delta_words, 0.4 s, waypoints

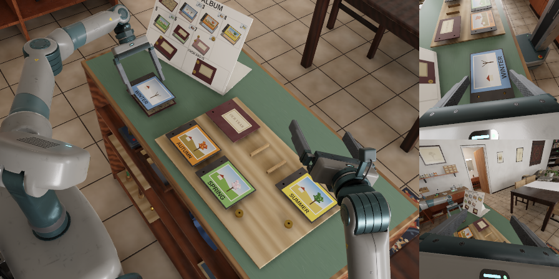R 277 751 618, -9 29 95, 96 28 0, 128. L -201 1113 1133, 38 76 -53, -82 1 -57, 119. Camera 1159, 2 78 62, 100 -3 0

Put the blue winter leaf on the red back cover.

R right 0 L down 10 near 1 close 10
